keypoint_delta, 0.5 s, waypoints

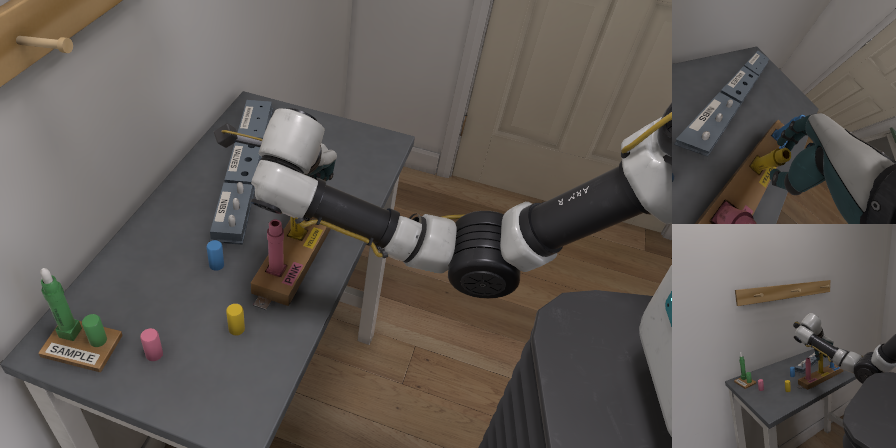R -26 713 775, 0 100 0, 20 0 98, 36, tips 15 21 124, 23 72 125, 6 72 125, -10 40 63, -22 39 56. Base. Camera 833, 4 71 71, 100 -5 0

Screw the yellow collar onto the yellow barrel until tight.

R500500502537500511463500489t500499500i500501500m501500500r500500503l501500502 B500500500
